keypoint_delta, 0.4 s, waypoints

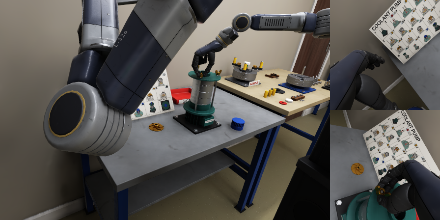R 172 231 854, 0 100 0, -98 0 20, 7, tips 15 34 124, 25 58 126, 6 55 125, -10 41 57, -22 41 51. L -164 156 591, 0 100 0, 41 0 -91, 96, tips 15 12 123, 21 -106 124, 4 -106 125, -13 -107 122, -28 -104 102. Base. Camera 491, 4 43 90, 100 -8 0

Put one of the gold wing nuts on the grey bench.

R501480500491500508505500492t503517495i497488496m499493497r500502499l500500500 L501500500499500500498500500 B499500500
